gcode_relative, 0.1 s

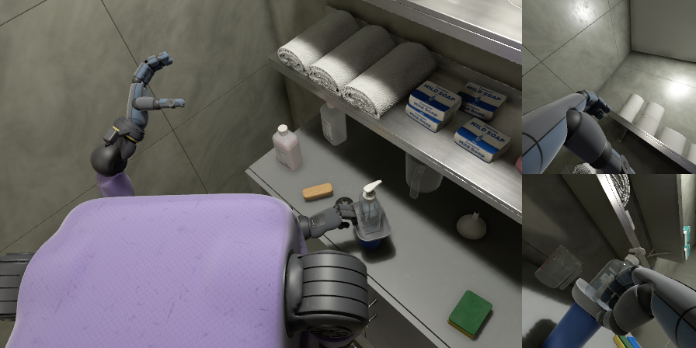R 377 -271 133, 15 -67 -73, 18 -71 68, 12, tips 17 27 105, 26 54 106, 7 54 106. L 432 58 610, 33 -94 10, -84 -34 -43, 83, tips 17 11 104, 26 -92 107, 7 -92 107. Camera -187 -301 1120, 58 23 -78, 10 -97 -21

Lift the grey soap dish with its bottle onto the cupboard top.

T1 G91 G1 X0.3 Y-1.8 Z-3.4 A0.0 B0.0 C0.0 S12.2
T2 G91 G1 X0.2 Y-0.4 Z0.0
